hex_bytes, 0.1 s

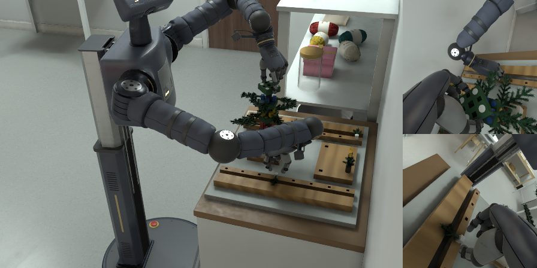R 203 1023 1273, 5 99 14, -94 0 34, 16, tips 15 25 124, 15 69 125, 6 43 74, -10 40 66, -21 39 59. L 193 793 1442, -1 100 1, -41 -1 91, 35, tips 15 -12 124, 15 -78 125, 6 -45 62, -10 -43 56, -22 -42 51. Base. Camera 1100, -3 56 83, 100 5 0

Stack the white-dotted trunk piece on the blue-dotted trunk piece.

800800800800800800D60800800800800800800800800800800800800800800800800800800800800800CC37FE8198097F97EB805800800800800800800800800800800800800
